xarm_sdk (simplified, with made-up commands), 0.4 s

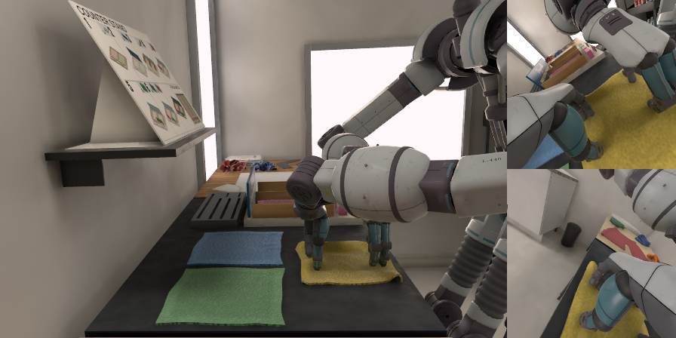R 365 215 25, 0 1 -100, 0 100 1, 62, tips 21 17 153, 30 99 154, 6 99 154. L 519 234 27, 1 0 -100, 1 100 0, 61, tips 21 -17 154, 30 -99 155, 6 -99 155. Base. Camera 597 1208 434, 7 -98 -18, -100 -7 -4
right.set_servo_cartesian([365.1, 215.4, 25.0, 179.4, 0.1, 179.8])
right.set_gripper_position(444)
right.move_thumb(21.4, 16.5, 153.2)
right.move_index(30.0, 99.3, 154.4)
right.move_middle(5.6, 98.9, 154.5)
left.set_servo_cartesian([518.5, 234.5, 27.0, -179.7, 0.4, 179.5])
left.set_gripper_position(438)
left.move_thumb(21.4, -17.4, 153.6)
left.move_index(29.9, -99.1, 154.9)
left.move_middle(5.7, -99.1, 154.6)
base.move(0.0, 0.0, 0.0)

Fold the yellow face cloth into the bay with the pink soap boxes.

right.set_servo_cartesian([365.5, 215.4, 21.0, 179.3, 0.1, 179.8])
right.move_thumb(21.6, 16.6, 153.2)
right.move_index(30.1, 99.4, 154.3)
right.move_middle(5.7, 99.3, 154.3)
left.set_servo_cartesian([518.6, 234.4, 21.4, -179.7, 0.5, 179.4])
left.set_gripper_position(439)
left.move_thumb(21.5, -17.1, 153.6)
left.move_index(29.9, -99.3, 154.9)
left.move_middle(5.8, -98.5, 154.5)
